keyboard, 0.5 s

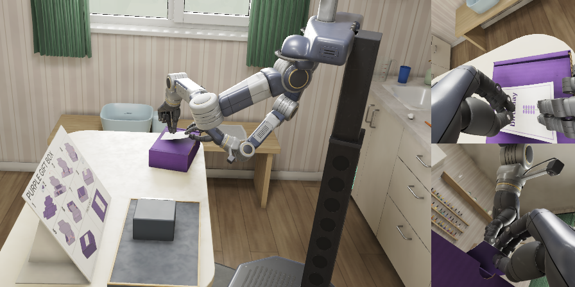R -49 805 1784, -96 24 17, -25 -97 -3, 0, tips 16 40 123, 24 52 124, 7 50 125, -10 43 56, -22 42 51. L -110 799 1792, 6 98 -16, 35 -17 -92, 0, tips 15 -41 124, 24 -50 125, 6 -49 125, -10 -41 60, -22 -40 55. Base. Camera 1747, 3 43 90, 100 -7 0

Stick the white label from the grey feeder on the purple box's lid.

L> d2 f28 s1
